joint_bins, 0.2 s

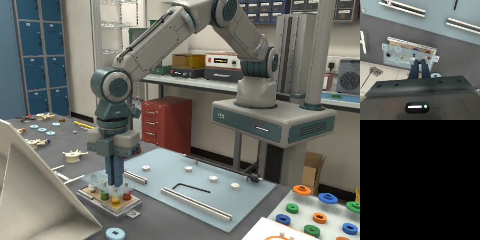R joints -21 60 -16 70 18 53 147, 688 135 65, 0 0 -100, -58 82 0, 7. Torso joints 545. Camera 922 724 385, -56 -79 -27, -82 57 2

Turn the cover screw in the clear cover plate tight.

128 128 128 128 128 128 127 40 128
